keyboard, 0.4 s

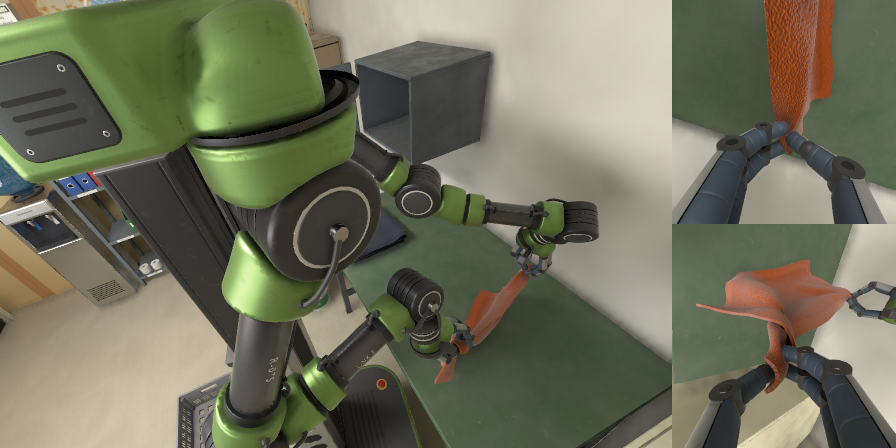R 158 663 348, 62 75 25, 53 -63 57, 0, tips 0 -6 145, 12 4 146, -12 4 147. L 420 734 585, 10 99 6, -62 2 78, 0, tips 0 11 145, 12 -4 146, -12 -3 147. Base. Camera 935, -12 63 77, 98 18 0

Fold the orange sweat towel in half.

-
